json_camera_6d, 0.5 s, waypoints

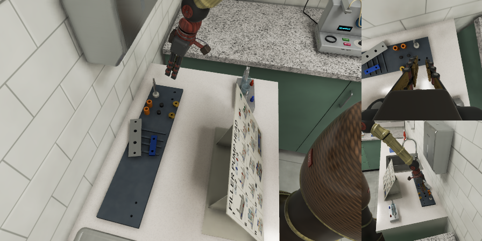R -28 -192 901, -25 47 84, 41 -74 54, 22. Base. Camera 779, -1 -59 -81
{"arm": {"position": [-0.028, -0.192, 0.901], "rotation": [-0.877, -0.480, 0.006, 0.408, -0.738, 0.537], "gripper": 0.022}, "base": [0.000, 0.000, 0.000]}

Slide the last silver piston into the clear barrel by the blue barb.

{"arm": {"position": [-0.066, -0.182, 0.910], "rotation": [-0.916, -0.399, -0.038, 0.312, -0.770, 0.556], "gripper": 0.022}, "base": [0.000, 0.000, 0.000]}
